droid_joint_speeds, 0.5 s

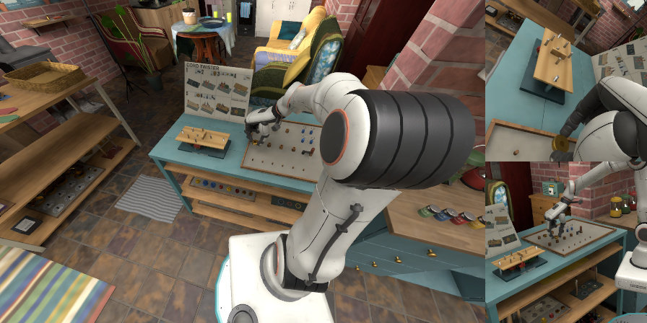R joints 11 5 114 29 58 -104, 575 31 98, 2 0 -100, 64 77 2, 12, tips 22 43 177, 22 90 178, 10 64 89, -14 61 79, -31 59 72. Torso joints 434. Base. Head -6 51. Camera 16 149 645, 62 -6 -78, -10 -100 0

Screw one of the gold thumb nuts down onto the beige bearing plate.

[-0.22, 0.04, -0.26, -0.17, 0.16, 0.16, 1.00, 0.000, 0.000, 0.000, 0.000, 0.000, 0.000, 0.000, 0.000, 0.000, 0.000, 0.000, 0.000, 0.000, 0.000, 0.000, 0.000, 0.000, 0.000, 0.000, 0.00, 0.00]
